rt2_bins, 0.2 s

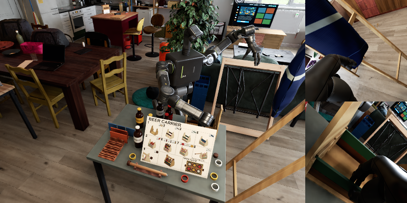R 491 -147 82, 0 4 -100, -78 62 2, 12, tips 15 33 124, 24 59 125, 7 60 126, -10 42 58, -22 41 52. L 338 357 459, 0 0 -100, -100 0 0, 96, tips 15 12 123, 24 -105 124, 6 -106 125, -10 -40 66, -21 -39 60. Base. Camera 1175 -856 993, -73 35 -59, 42 91 1

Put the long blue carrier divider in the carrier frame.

0 128 128 131 128 128 128 223 128 128 128 128 128 128 128 128 128 128 128 129 128 128 129 128 128 128 128 128 128 0 128 128 128 128 128 128 128 128 128 128 128 128 128 128 128 128 128 128
